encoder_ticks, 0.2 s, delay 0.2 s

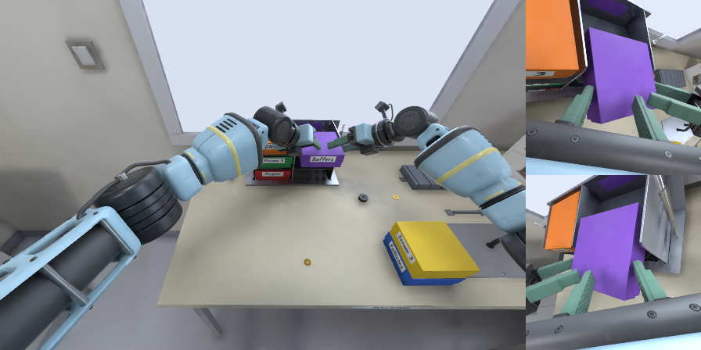R joints 80 38 -50 70 86 -60 6, 684 -236 202, 48 57 -67, 33 -82 -46, 56. L joints 92 -6 -70 46 65 -46 36, 683 -140 200, 48 -57 -67, -34 -82 46, 57. Torso joints 470. Base. Head 0 44. Camera 154 0 593, 72 0 -70, 0 -100 0
2956,2483,1477,2847,3026,1370,2115,56,3098,1983,1252,2577,2790,1527,2455,57,470,0,0,2048,2047,2549

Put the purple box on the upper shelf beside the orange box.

2967,2447,1483,2787,3043,1368,2069,55,3103,1939,1279,2482,2837,1552,2364,55,470,0,0,2048,2046,2549
